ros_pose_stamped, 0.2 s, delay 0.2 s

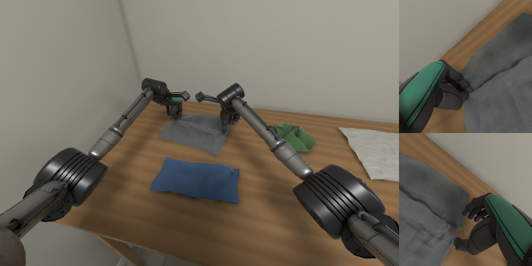R 673 -11 912, 0 0 -100, 99 -15 0, 49, tips 14 14 124, 21 79 125, 4 79 125, -13 80 122, -27 82 109. L 702 207 912, 1 0 -100, -99 15 0, 0, tips 11 -47 121, 21 -51 125, 2 -55 126, -13 -47 122, -27 -49 109. Base. Head 9 35. Camera 128 13 1336, 75 12 -65, 15 -99 -1
right_pose: {position: {x: 0.6731, y: -0.0108, z: 0.9120}, orientation: {x: -0.757, y: -0.653, z: 0.001, w: 0.000}}
right_gripper: {position: 0.0494}
right_thumb: {thumb_x: 0.0144, thumb_y: 0.0145, thumb_z: 0.1239}
right_index: {index_x: 0.0211, index_y: 0.0789, index_z: 0.1253}
right_middle: {middle_x: 0.0037, middle_y: 0.0788, middle_z: 0.1249}
right_ring: {ring_x: -0.0128, ring_y: 0.0798, ring_z: 0.1217}
right_little: {little_x: -0.0273, little_y: 0.0816, little_z: 0.1091}
left_pose: {position: {x: 0.7018, y: 0.2073, z: 0.9118}, orientation: {x: -0.651, y: 0.759, z: -0.001, w: 0.002}}
left_gripper: {position: 0.0000}
left_thumb: {thumb_x: 0.0108, thumb_y: -0.0466, thumb_z: 0.1212}
left_index: {index_x: 0.0209, index_y: -0.0513, index_z: 0.1252}
left_middle: {middle_x: 0.0021, middle_y: -0.0555, middle_z: 0.1262}
left_ring: {ring_x: -0.0127, ring_y: -0.0469, ring_z: 0.1216}
left_little: {little_x: -0.0274, little_y: -0.0487, little_z: 0.1092}
base: {forward: 0.0000, left: 0.0000, turn_left: 0.000}
head: {pan: 0.150, tilt: 0.618}

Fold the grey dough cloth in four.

right_pose: {position: {x: 0.6763, y: -0.0077, z: 0.9050}, orientation: {x: -0.738, y: -0.675, z: 0.001, w: 0.001}}
right_gripper: {position: 0.0496}
right_thumb: {thumb_x: 0.0146, thumb_y: 0.0145, thumb_z: 0.1239}
right_index: {index_x: 0.0215, index_y: 0.0793, index_z: 0.1253}
right_middle: {middle_x: 0.0037, middle_y: 0.0794, middle_z: 0.1254}
right_ring: {ring_x: -0.0128, ring_y: 0.0799, ring_z: 0.1217}
right_little: {little_x: -0.0277, little_y: 0.0815, little_z: 0.1094}
left_pose: {position: {x: 0.7018, y: 0.2073, z: 0.9117}, orientation: {x: -0.652, y: 0.759, z: -0.001, w: 0.002}}
left_thumb: {thumb_x: 0.0189, thumb_y: -0.0720, thumb_z: 0.1072}
left_index: {index_x: 0.0194, index_y: -0.0337, index_z: 0.1169}
left_middle: {middle_x: 0.0045, middle_y: -0.0435, middle_z: 0.1201}
left_ring: {ring_x: -0.0127, ring_y: -0.0468, ring_z: 0.1216}
left_little: {little_x: -0.0273, little_y: -0.0487, little_z: 0.1092}
base: {forward: -0.0001, left: 0.0000, turn_left: 0.000}
head: {pan: 0.150, tilt: 0.619}
